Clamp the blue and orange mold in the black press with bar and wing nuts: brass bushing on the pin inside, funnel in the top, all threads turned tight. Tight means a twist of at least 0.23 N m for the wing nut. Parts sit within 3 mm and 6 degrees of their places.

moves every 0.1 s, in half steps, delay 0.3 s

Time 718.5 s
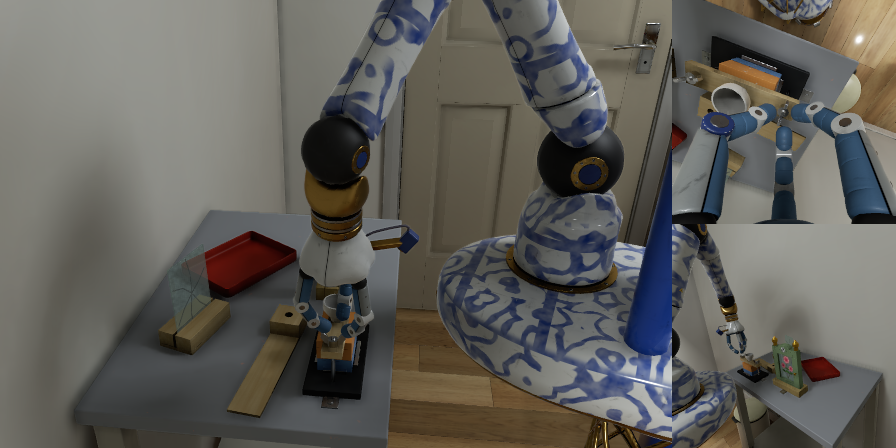C527 R500621418502599514473514405018t500482647i515508646m485509646e543504453

R500500500
hold
R500506500499502502500
R499514502499504502500e488508503
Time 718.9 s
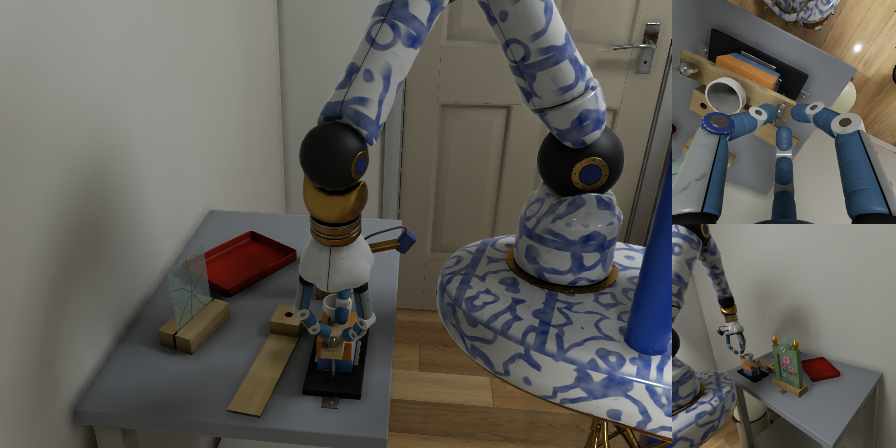C527 R500621418502599514478514403018t500482647i515508646m485509646e541505452

R499518502499514502500
R499518502501526503500
R497516501501544507500
R496512498500562509500
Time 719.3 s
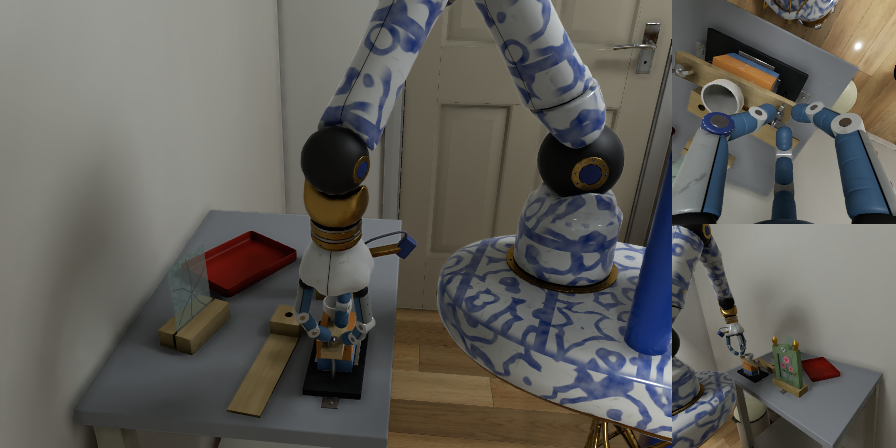C527 R500623417502599514476514404018t500482647i515508646m485509646e540505453

R496506500500580511500
R494502499501594513500
R492500499502600514500
R494500499502602514500t500502499m497497501
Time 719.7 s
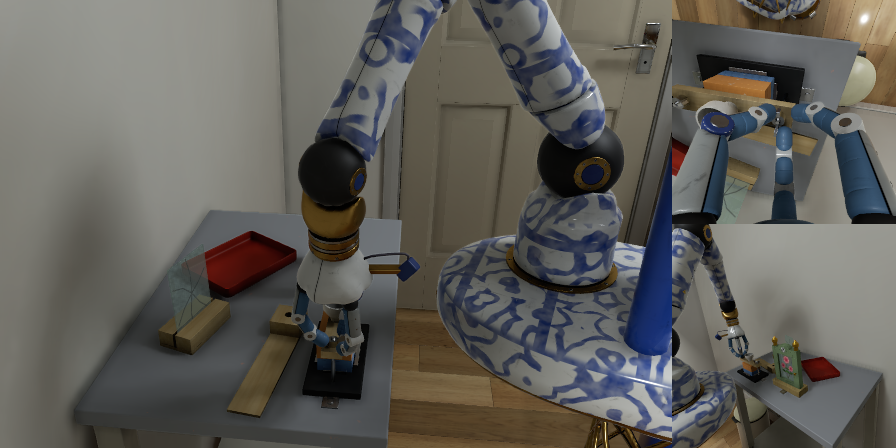C527 R499626418502599514443513419018t500482647i515508646m486509646e539506450

R493500501502604516500t500503499
R495500502502604516500t500504499m496496501
R494500504502602514500t500505499
R494500504502604514500t500505498
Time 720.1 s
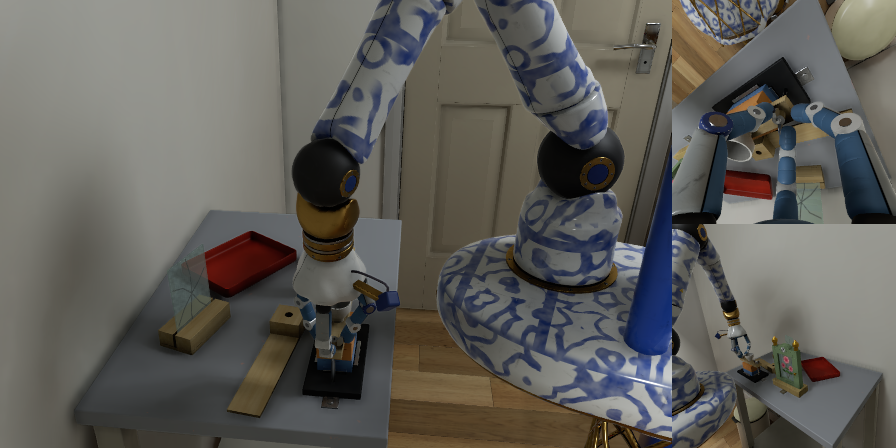C527 R498626418502599514403505477020t500480647i515508646m488512646e540506446

R495500506502604516500t500505498m495494500
R495500506502602516500t500505498
R497500507502594514500t500506498m494493500
R498500505501582512500
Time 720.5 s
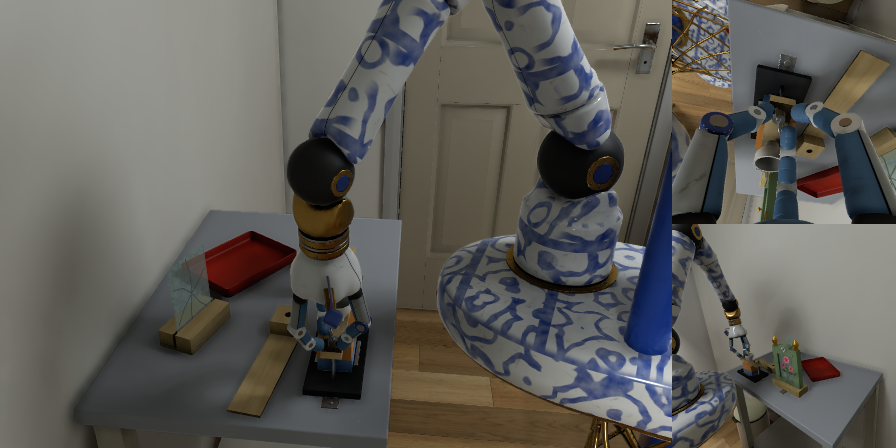C527 R497626418503599514412496548019t500481647i515508646m488513647e542505442

R498500505502564510500m493492500
R500500504501544507500t500506498m493491500
R499500502502524505500t500507498m493491500
R499500502m493490500
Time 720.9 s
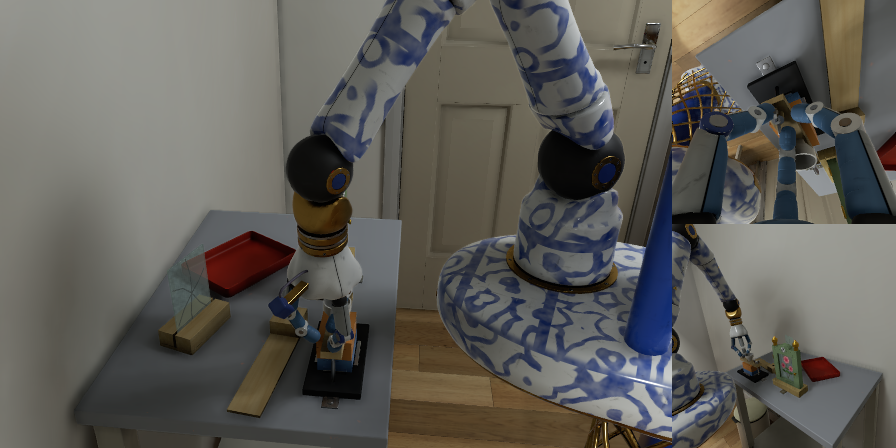C527 R496626420503599513458489590019t500481647i515508646m487512647e544505439

hold
Rm494490499
Rt500507497m494490499
R502500501501498498500
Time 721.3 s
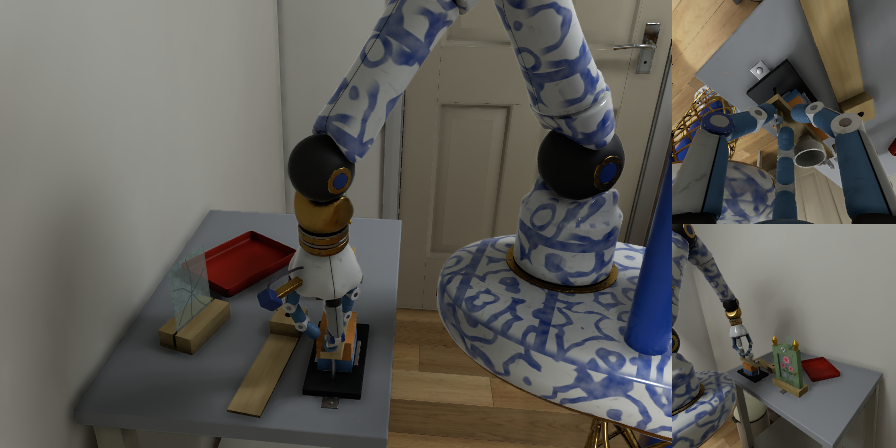C527 R496626420502599514472487595019t500482647i515508646m485511647e545505437

R502500501500486496500m495490499
R499498502500474496500t500507497
R501494503500464496500t500507497
R502488501500462496500m496492499
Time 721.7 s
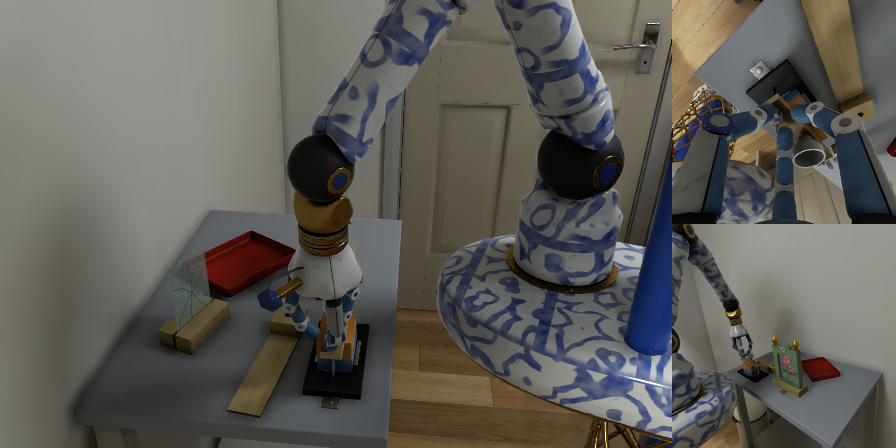C527 R496626420502599514470487595019t500482647i515508646m485510647e545505438

R504476502500472496500m497493499
R504466502500480496500
R503466499501466494500t500506498m498495499
R501472498500442491500t500497501m504505500
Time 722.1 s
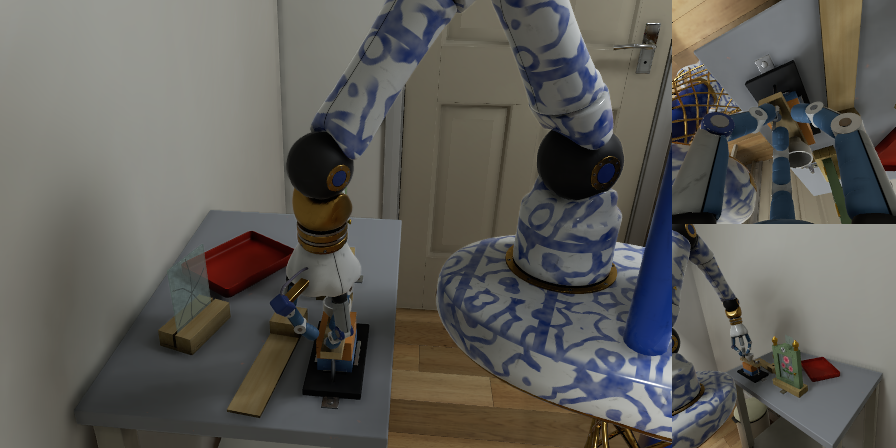C527 R496625420502599514448489585019t500483647i515508646m482505647e545504439

R503482499499420488500t500494502m505507501
R504492500499406487500t500494502m504507501
R504500500499398487500m502504500
R505502498498396486500m501502500
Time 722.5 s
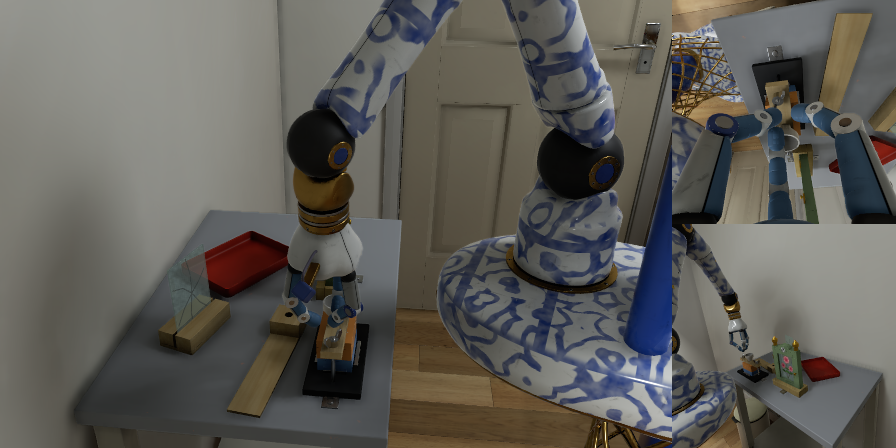C527 R497618420502599514424492564016t500488645i515508646m482503646e548502442

R505502498498398484500
R504502500498398484500
R504502500498396484500e488504521
R504502500498398486500
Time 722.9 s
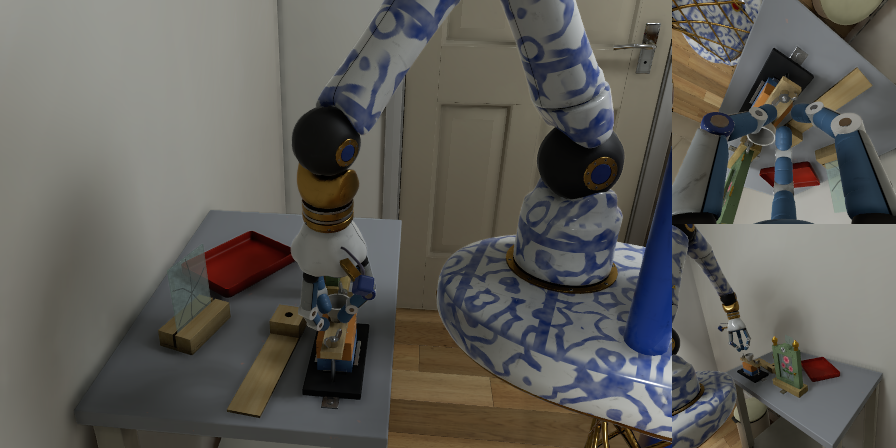C527 R498618420501599514400502497018t500483646i515508646m485508646e548502445

R504504500498398486500
R505504498499398487500
R504502500499396487500
R504502500498396486500
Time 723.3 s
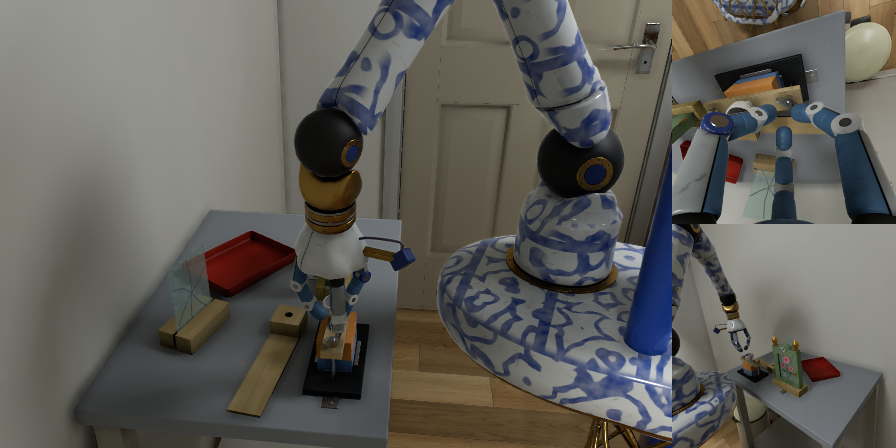C527 R499618420502599514429511431018t500483646i515508646m485509647e546503449

R504504500498398484500
R504506500500402485500
R503506499499412488500
R504506500498426490500
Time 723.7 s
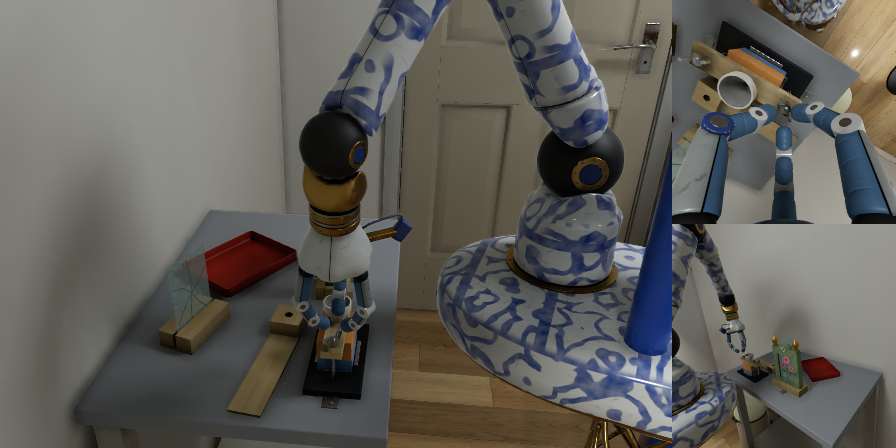C527 R499619419501599514496514401018t500483646i515508646m485509647e544503452

R504506500499448493500
R503504499500468496500
R500502500501486498500
R500500500500496500500
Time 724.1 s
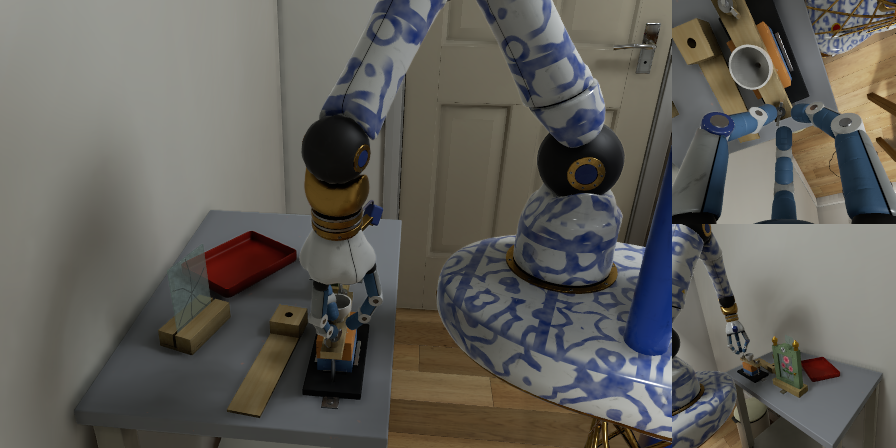C527 R500621419501599513553511416018t500483646i515508646m485509647e541505456

hold
hold
R499508502
R501516503500502500500
R501520503500504500500
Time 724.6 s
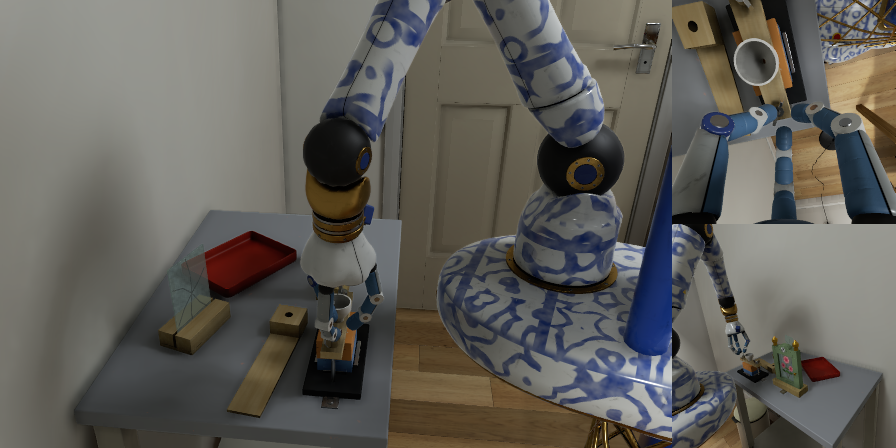C527 R500621419501599514561510422018t500483646i515508646m485509647e541505456

R501518503500508500500
R502514501501520503500
R501510498500536504500
R500504496500568509500
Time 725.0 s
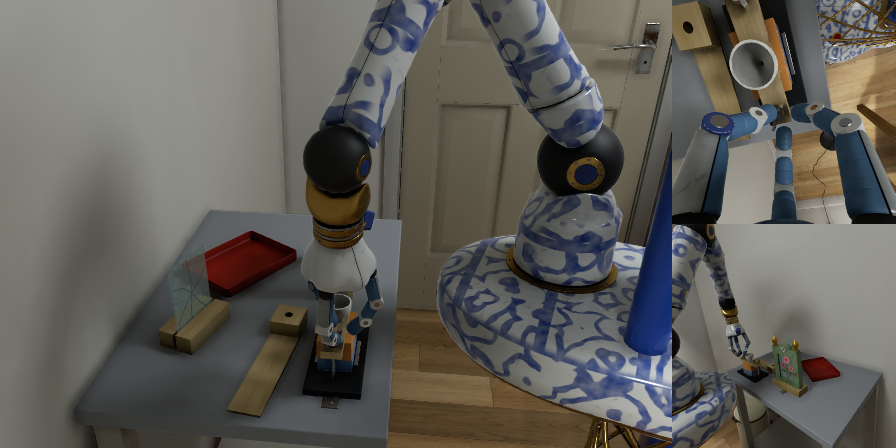C527 R500624419501599514560510421018t500483646i515508646m485509647e539506456

R499502493501600513500
R498502490503614517500
R497502492503618517500
R496502494502618516500t500504499
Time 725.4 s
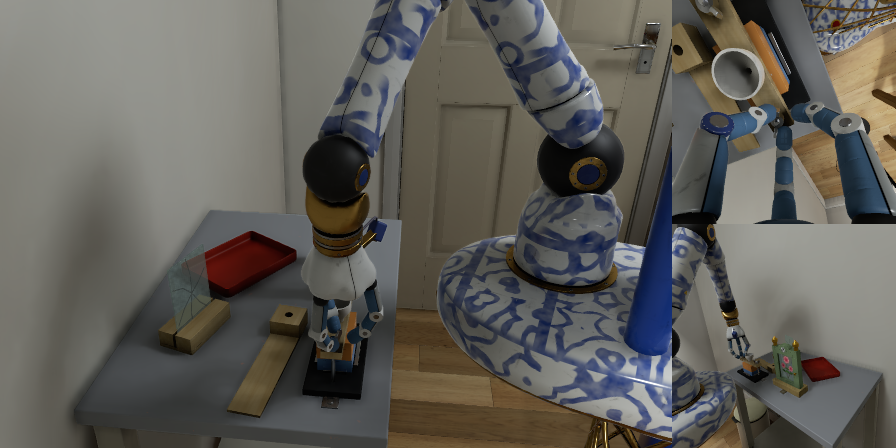C527 R501626419502599514536512407018t500482647i515508646m486509647e538506454

R494502493501622518500t500505499
R494502495501620518500t500506499m495496501
R493500497501620518500t500507498m493493501
R492500499501614518500m492493501
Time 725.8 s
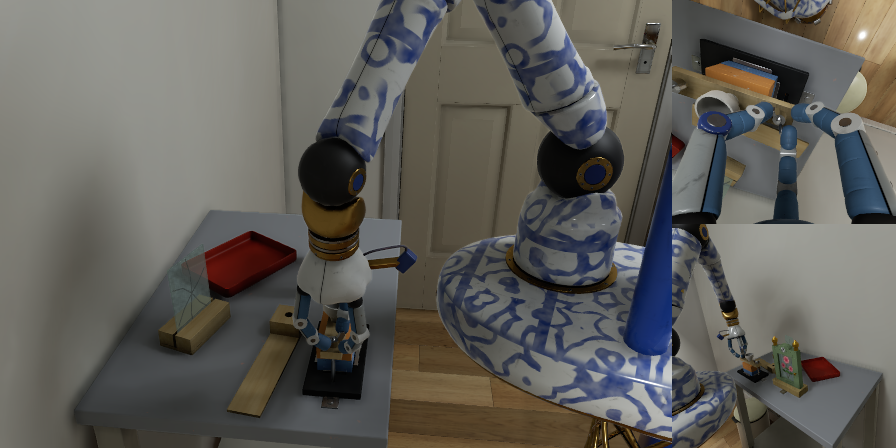C527 R499626418502599514455514412020t500479647i515508646m490513646e540506447

R492502499502610516500t500507498m491491501
R492502499502602516500t500508498
R493502501502590516500m490490500
R493500501502580514500t500509497m490489499
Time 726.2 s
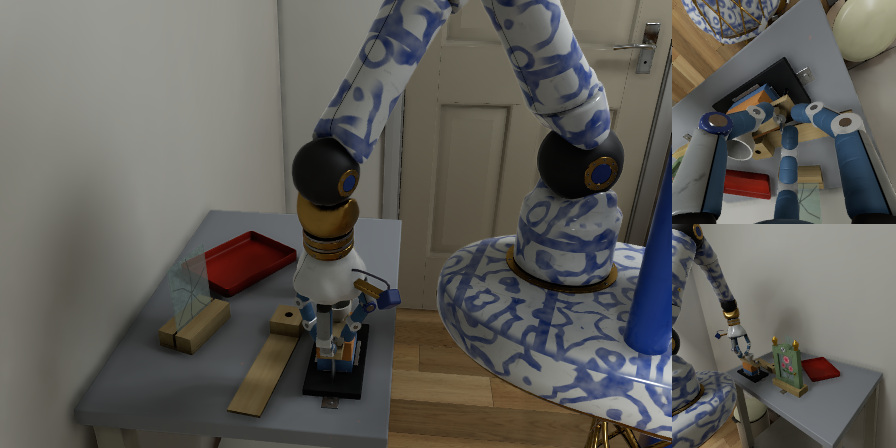C527 R498626418502599514403506475020t500480647i515508646m490514646e542505442

R493502501501572512500m490488499
R493502501502552510500t500509497m489487500
R495502502501532507500t500510497m488486500
R496502500502524505500m488485500
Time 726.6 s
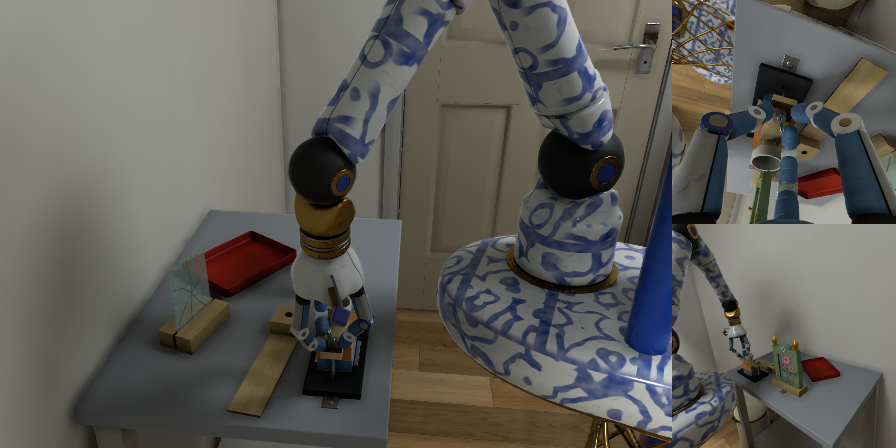C527 R497626418503599514408497539020t500481647i515508646m489514647e543505439

R496504500502522505500t500511496m487485500
R496504500502522505500m486484500
R494506499500520504500t500513495m485484501
R494506499501518503500m483483501
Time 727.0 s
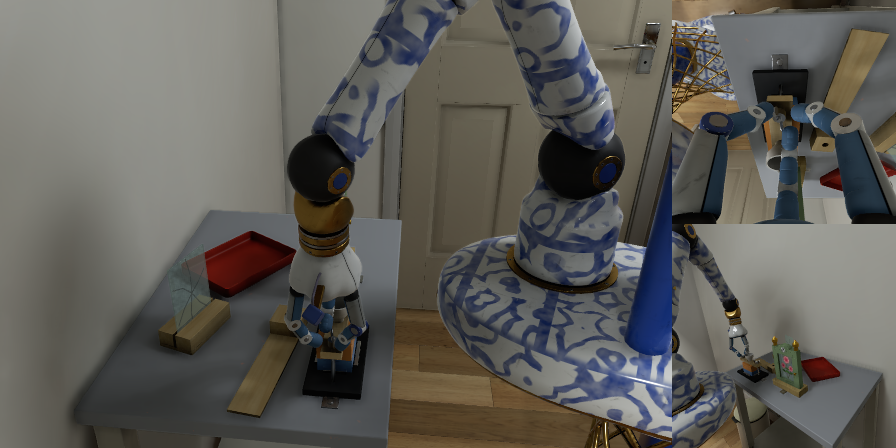C527 R497626419503599514422494562020t500480648i515508646m490514646e544505438

R494506499501518503500t500514494
R496506500500518504500t500515494m482482501
R496506500500518504500m481481501
R496506500501518503500t500516493m480480501
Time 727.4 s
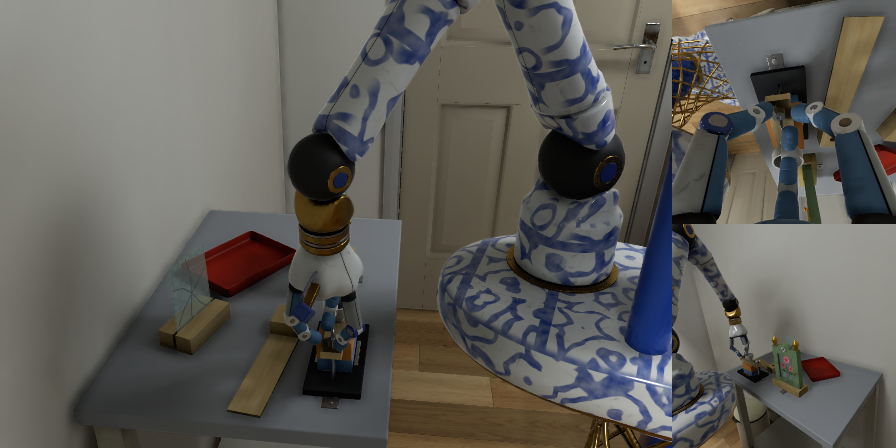C527 R497625419503599514430492571020t500480648i515508646m490513645e545505437

R496506500501518503500m479480502
R496506500500518504500t500517492m479479501
R495506502500518504500m478478501
R498500499500498500500t500518492m477478501
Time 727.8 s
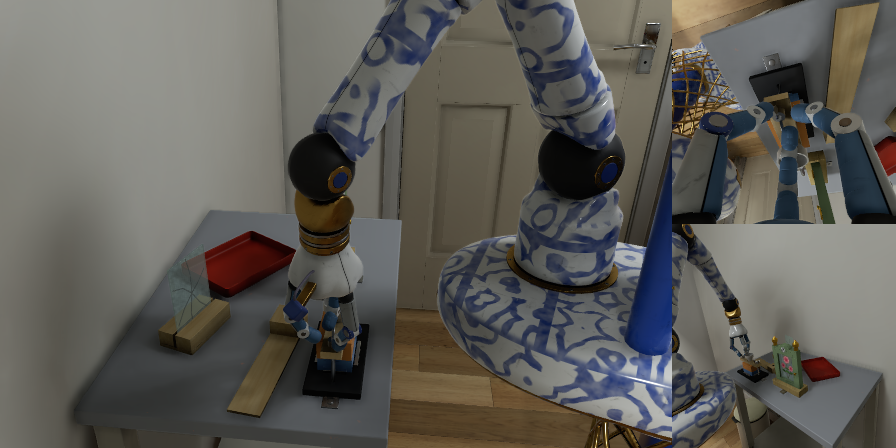C527 R497625419502599514438491578020t500480648i515508646m490513645e545505437

Rm476477501
Rt500519491m477479501
Rm476478500
Rt500520491
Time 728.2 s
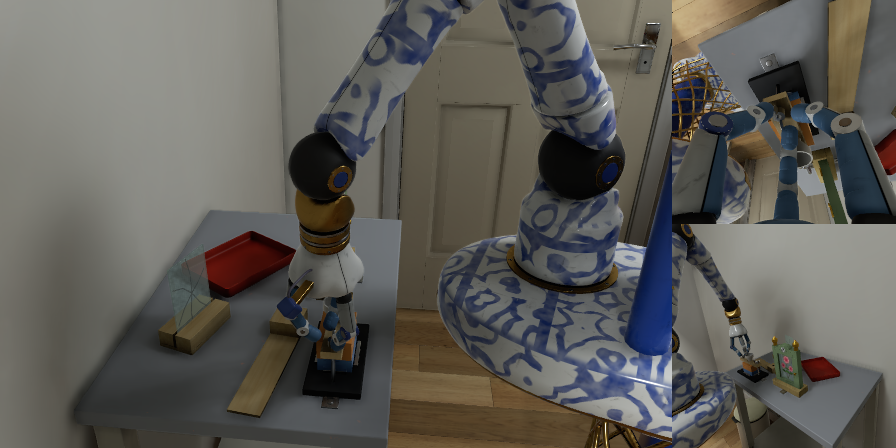C527 R497625419502599514443490581020t500480648i515508646m490513646e546504437

R499502502498502499500t500520490m475477500
R499502502499484497500
R499502502499462493500t500521490m474476500
R500498500500446491500m474476499
R501494503500442491500t500521489m475476498
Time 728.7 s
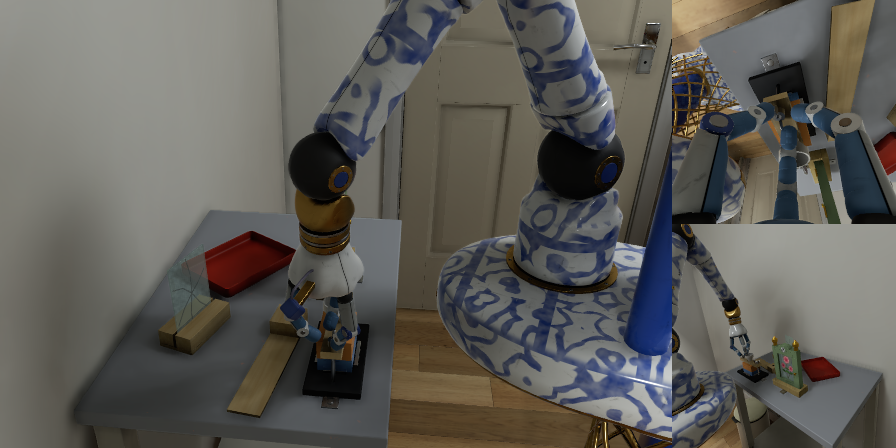C527 R497625419502599514440490580019t500481648i515508646m489513646e546504437

R503488503499460493500
R504482506
R503470508m481480497
R500462504500498500500t500509494i502501500m496497499
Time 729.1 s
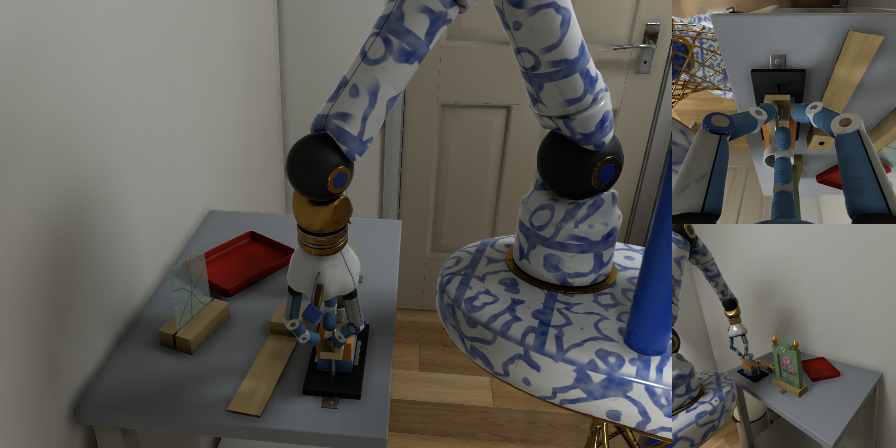C527 R496625418502599515417493555020t500482647i515508646m483507647e545505438

R502458501498494499500t500482506i506504500m508516500
R505450502496490498500t500471509i511506500m506521500
R511444505495482498500t500472507i512507500m501520500
R515444507493474497500t500483503m498512500
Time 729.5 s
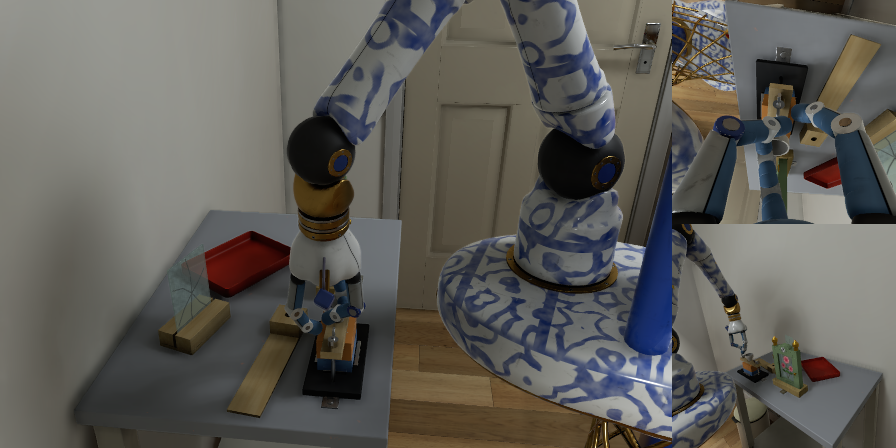C527 R497620419502599514413495548019t500500637i515509646m466492646e548503440

R518444508490468498500
R517446510490466498500
R516452509490470498500t500499500
R515460507492474499500
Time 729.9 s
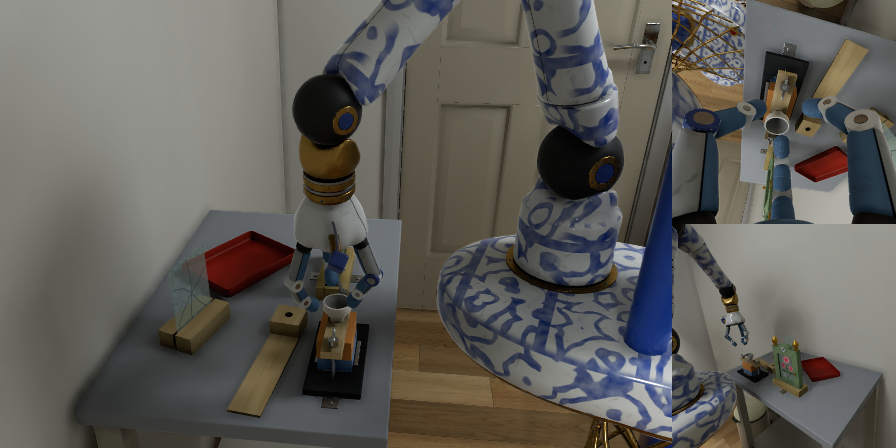C527 R498609420502599511407497538045t500470646i526515646m472514647e556499445

R513468506494478499500
R511474505494480499500
R505482502496486498500
R504488502498492499500
